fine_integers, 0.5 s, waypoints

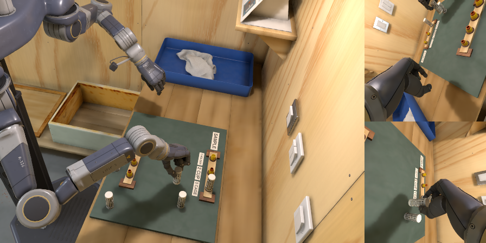R 579 -95 131, 32 -17 -93, 48 88 0, 10, tips 15 29 124, 15 63 125, 6 44 67, -10 41 59, -21 40 53. L 416 249 164, 18 27 -95, -84 54 0, 11, tips 15 -29 124, 15 -65 125, 7 -43 74, -9 -40 66, -22 -39 60. Base. Camera 624 -722 996, -6 70 -71, 98 18 10
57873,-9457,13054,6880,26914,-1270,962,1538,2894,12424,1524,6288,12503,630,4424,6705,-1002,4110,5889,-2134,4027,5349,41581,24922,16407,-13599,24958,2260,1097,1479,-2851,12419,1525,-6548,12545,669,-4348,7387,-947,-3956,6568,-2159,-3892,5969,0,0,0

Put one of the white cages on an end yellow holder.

46029,-8463,13682,5452,27230,-969,0,1619,4269,12075,1731,4913,12072,632,4424,6344,-1005,4167,5677,-2144,4126,5108,41553,24890,16442,-13551,24960,2298,1097,1489,-2856,12427,1472,-6464,12540,664,-4357,7374,-948,-3961,6569,-2111,-3968,5917,17,-1,0
